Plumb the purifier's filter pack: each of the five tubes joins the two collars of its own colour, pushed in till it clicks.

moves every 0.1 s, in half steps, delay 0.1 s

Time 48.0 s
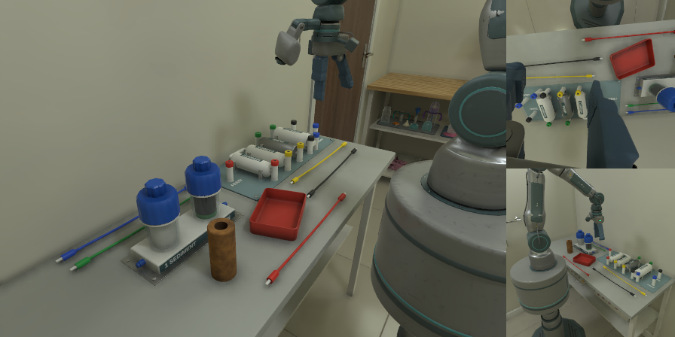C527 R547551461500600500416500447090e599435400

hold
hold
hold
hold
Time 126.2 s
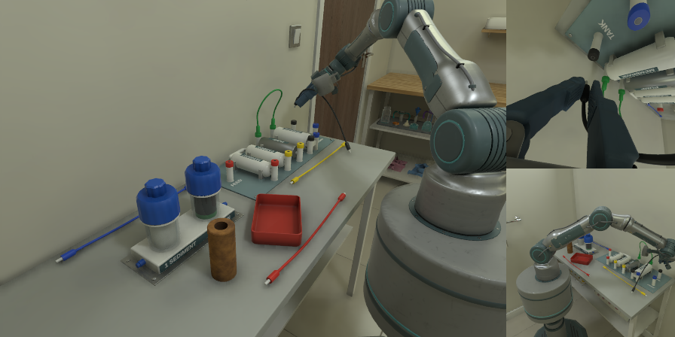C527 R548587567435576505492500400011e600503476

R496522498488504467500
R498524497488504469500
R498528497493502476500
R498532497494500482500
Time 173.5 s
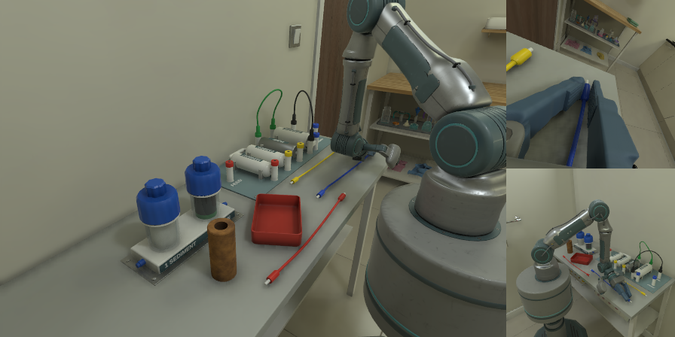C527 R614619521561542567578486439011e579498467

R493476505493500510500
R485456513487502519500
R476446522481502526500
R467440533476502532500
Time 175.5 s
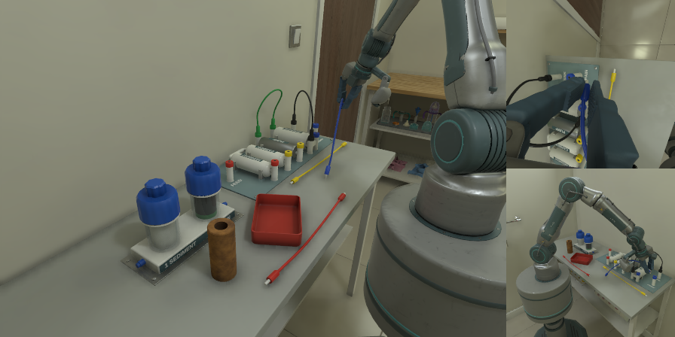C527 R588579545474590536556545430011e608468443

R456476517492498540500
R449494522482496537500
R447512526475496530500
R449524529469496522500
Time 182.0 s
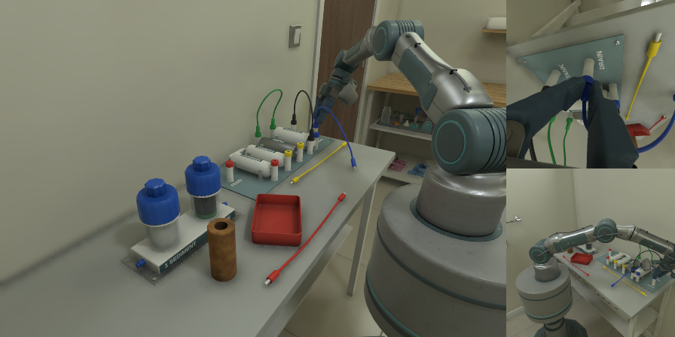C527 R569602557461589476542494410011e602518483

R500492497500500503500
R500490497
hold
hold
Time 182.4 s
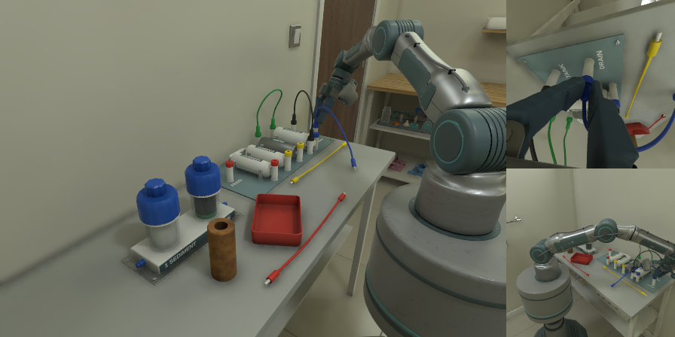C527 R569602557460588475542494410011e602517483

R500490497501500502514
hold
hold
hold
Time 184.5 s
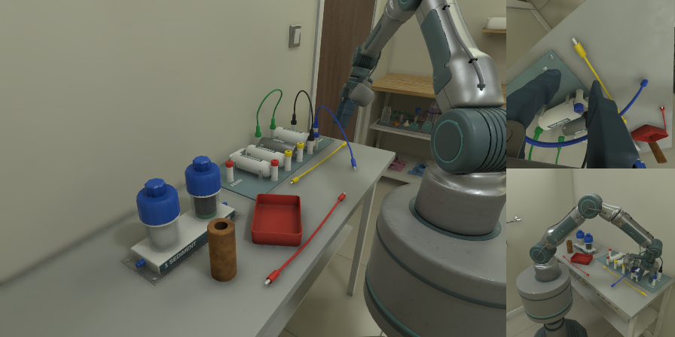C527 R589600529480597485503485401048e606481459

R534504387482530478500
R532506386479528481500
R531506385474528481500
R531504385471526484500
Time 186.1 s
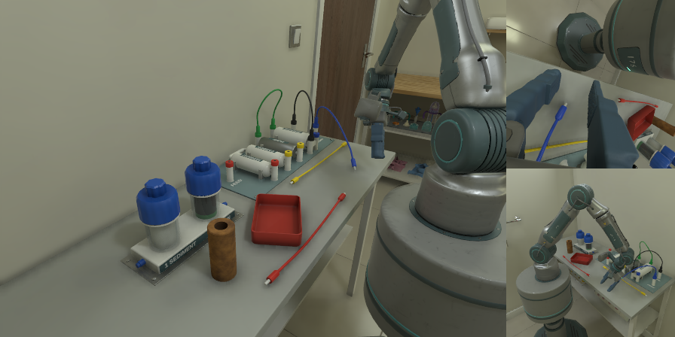C527 R602606479494586449453452425048e608476454

R477514519503518500500
R469520525503522500500
R465524530501526502500
R467522529503526500500
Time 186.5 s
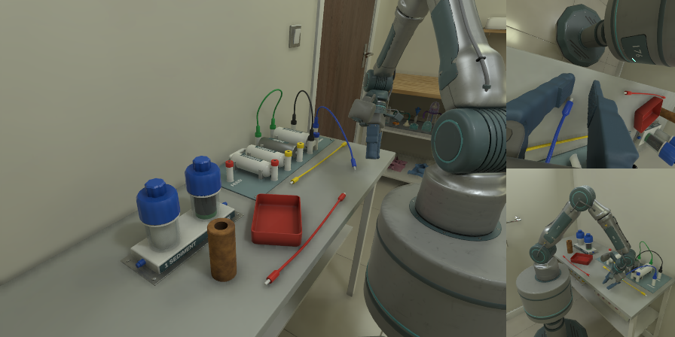C527 R598609484487586451444453431027e608479458

R475518523503520500500
R483510514503514500500
R492504506
hold
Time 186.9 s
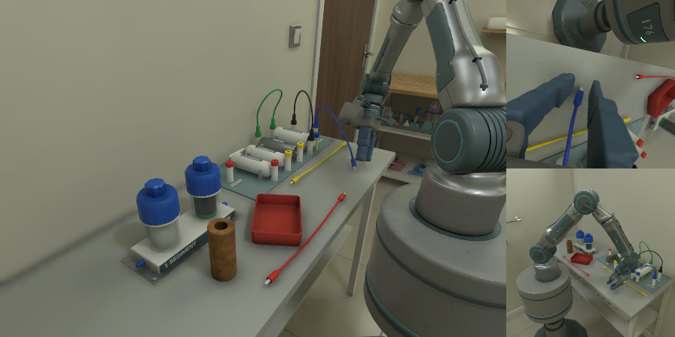C527 R593613488481587454436454439027e607482460

hold
R494500499497496500500
R490504503494492499500
R481512508489488498500
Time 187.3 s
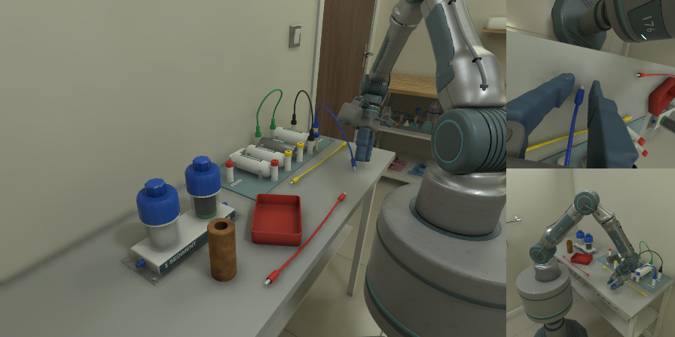C527 R592613489482586452437453438027e606483461

R479516508487486499500
R477516509490488500500
R481512508494492499500
R486508505
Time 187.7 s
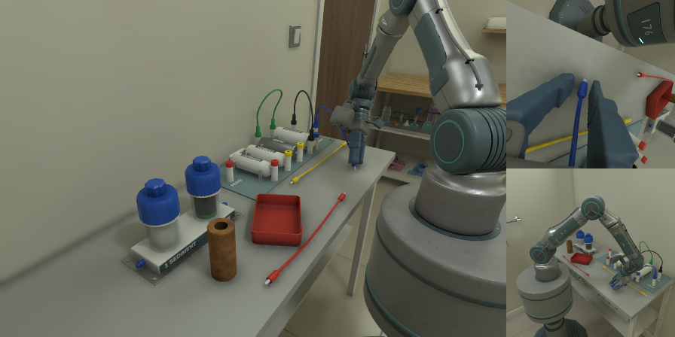C527 R588617491487582445442449437027e602490467

R491506504
hold
hold
hold
R499500498501500502473
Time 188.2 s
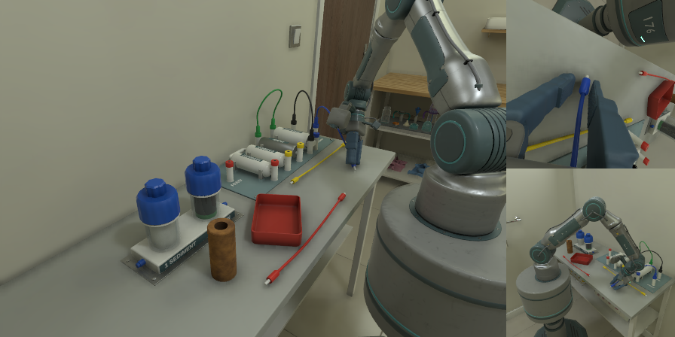C527 R587617492488583445442449437027e601491468

hold
hold
hold
hold
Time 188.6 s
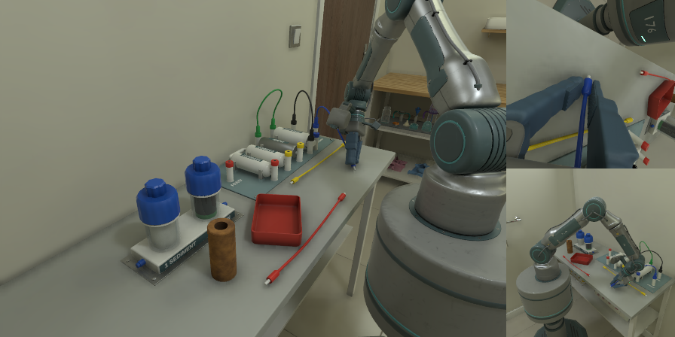C527 R587618492487583445442449437012e601491468

hold
hold
hold
R498488501506498501500
R495476506511498502500
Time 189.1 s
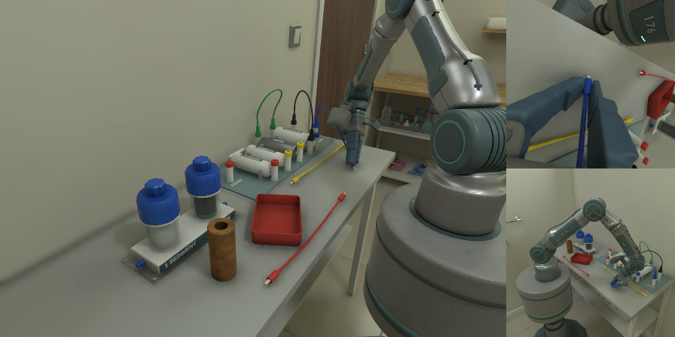C527 R587618492487583445442449436012e601490467

R487460517521496505500
R480450527527492507500
R472444540534490510500
R466442549537490510500
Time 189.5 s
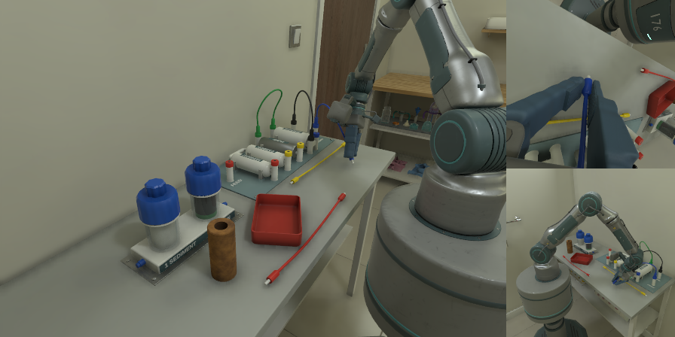C527 R584610496486590458447457427012e601481459

R463440558537488513500
R459440564537488513500
R458438565535486514500
R456438566533486516500
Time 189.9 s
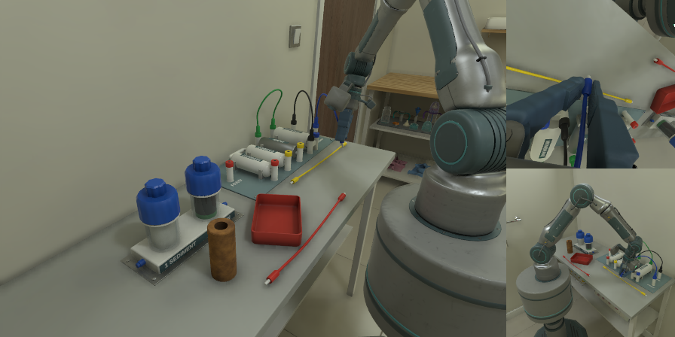C527 R576598508480596480457473414012e600473450

R457436567533484518500
R458438569531482519500
R459440566530482521500
R461448560524484520500
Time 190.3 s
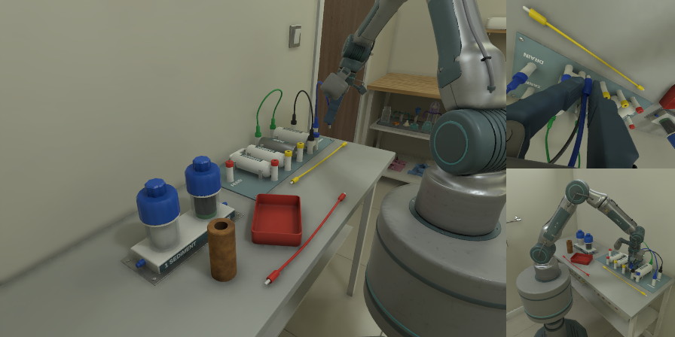C527 R567586522470595498471489405012e600471446

R473466544517488517500
R483482527511490512500
R493492510
R496494501
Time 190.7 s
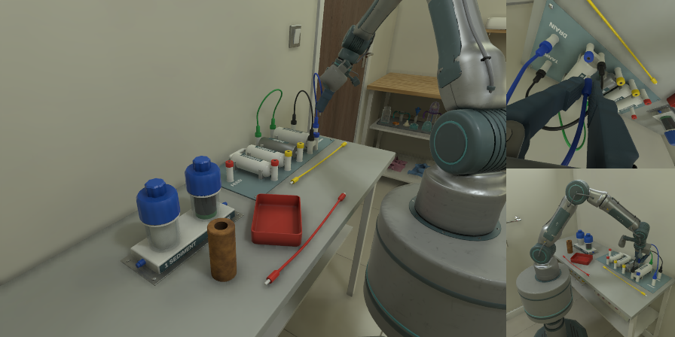C527 R562580531460591505480496402012e601472448

hold
hold
hold
R500508497501502502500
R500520497500504503500
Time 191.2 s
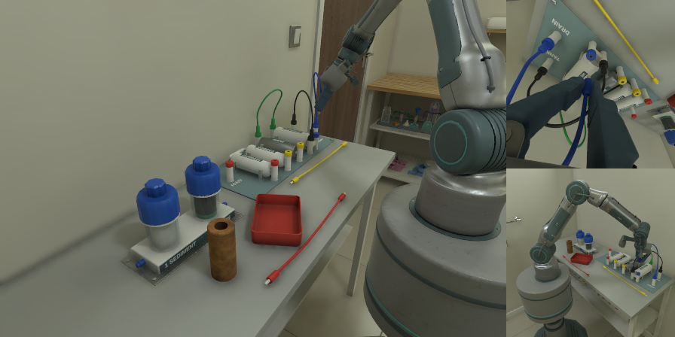C527 R562580531460591505480496402012e601472448

R500538497498504504500
R500548500498504504500
R500552500501504504500
R502546499500504503500
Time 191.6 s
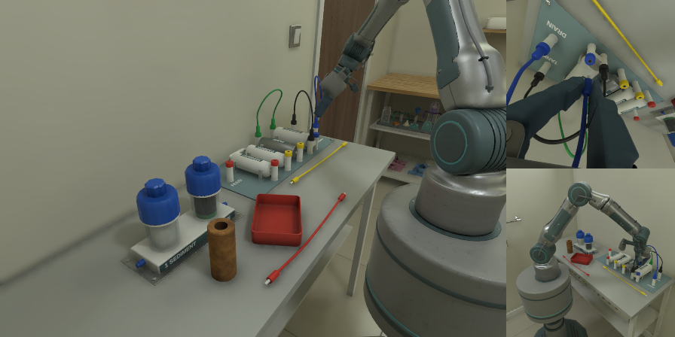C527 R562588531457590505477495403012e601475452

R502534496
R500522497500502500500
R498510497
hold
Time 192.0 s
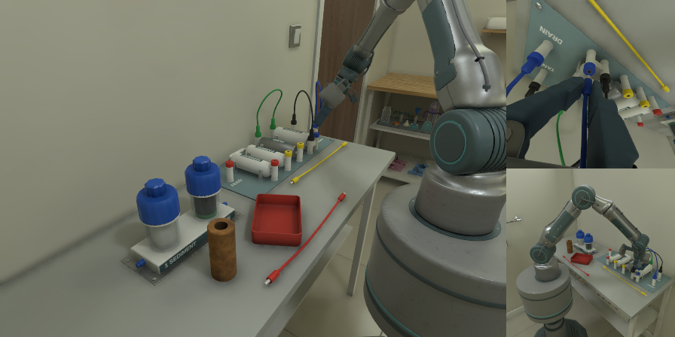C527 R562595531456590506475494403012e601477455

hold
hold
R502500499502496499500
R502502499503494500500
R500504497503494500500
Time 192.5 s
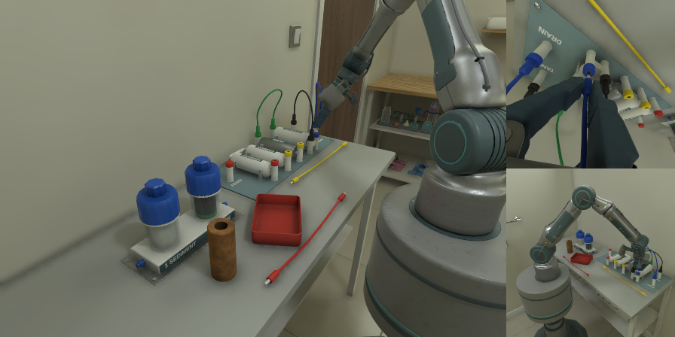C527 R562596531457590506477495403012e601478455

R500504497
R500508497
R499510498
R498512497
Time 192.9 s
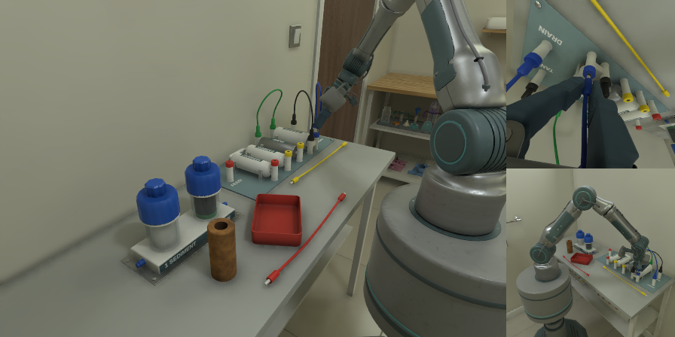C527 R563598531456590506479496402012e601478456

R498512497499500498500
hold
hold
R499504496
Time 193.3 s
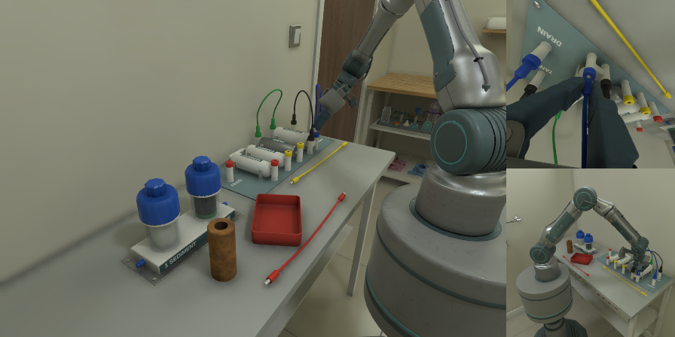C527 R562598531457590506478496402012e600479457

R499498496
R499492496
R499488496
hold
hold
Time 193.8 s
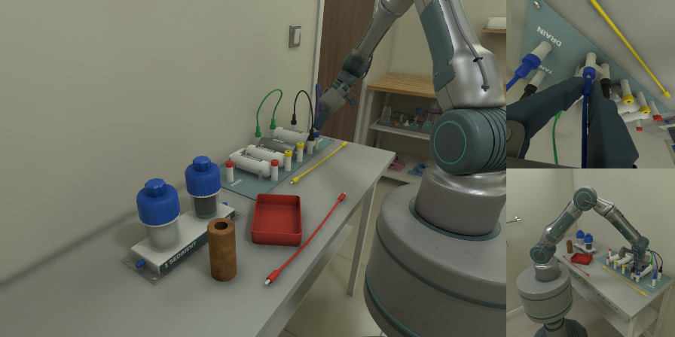C527 R562597531457590505478495402012e600478456

R499496498
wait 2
R498496497
R496496498
R496498498
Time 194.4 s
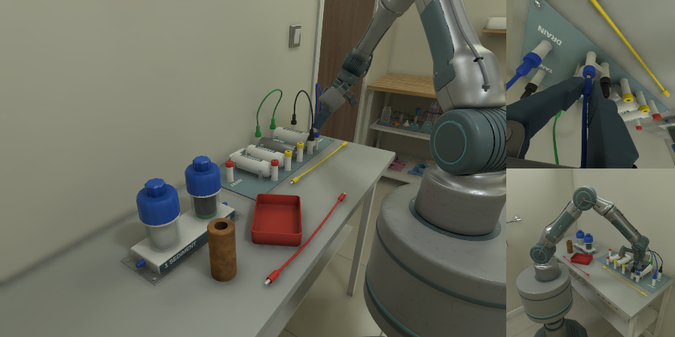C527 R562597531457590505478495402012e600478456

R499502498
R499508498
R498510497
R498512497
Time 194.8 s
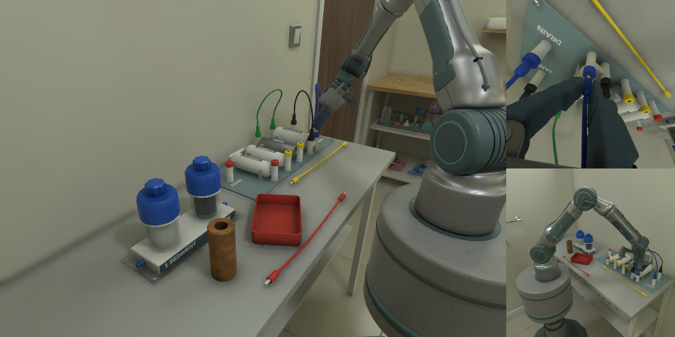C527 R562599532457590505478495402012e600479457

R499510496
R500510497
hold
hold
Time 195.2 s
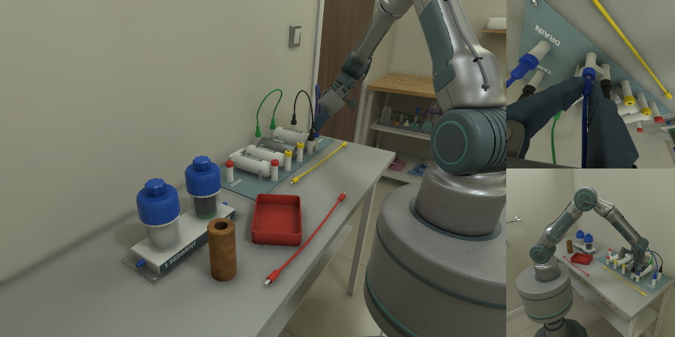C527 R562600531456590506479496402012e600479457

hold
R499510498
R498516497
R496522498
R496528498
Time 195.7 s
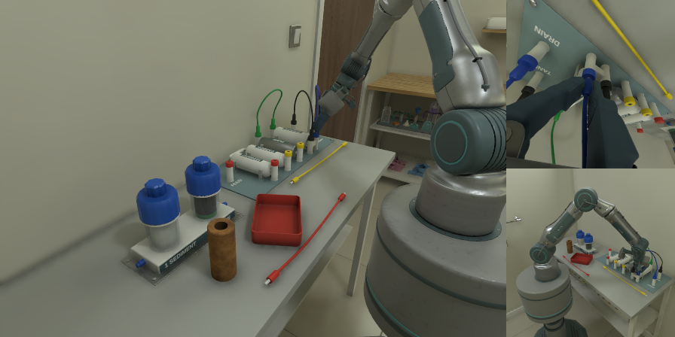C527 R562600531456590506478496402012e600480458

R494532499
R494536499
R493536497
hold
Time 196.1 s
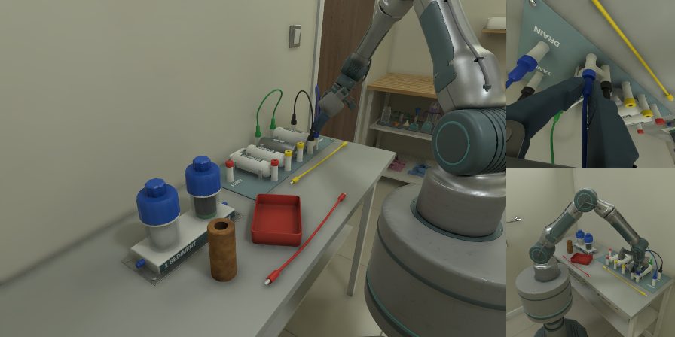C527 R561602531457590506478496402012e600481459

hold
R498518497
R499510498
R500500497
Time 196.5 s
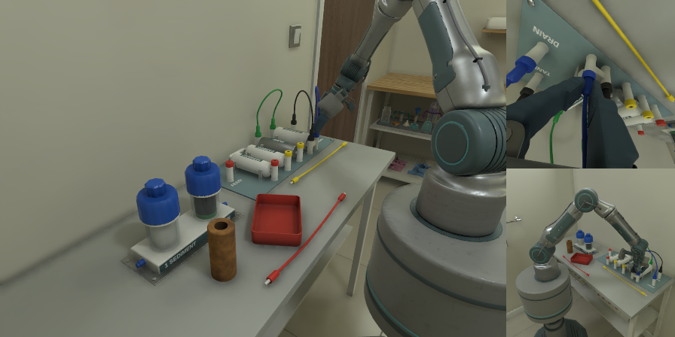C527 R561602531457590506478496402012e600481458

R503492498500500500500
R503490498
hold
hold
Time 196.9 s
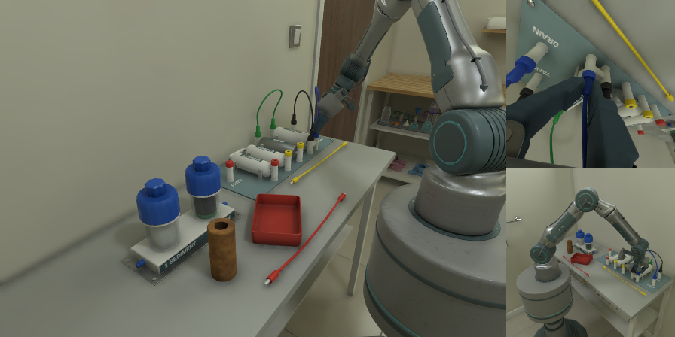C527 R561602531457590506478496402012e600480458

R503490498501500502513
hold
hold
R502490499
hold
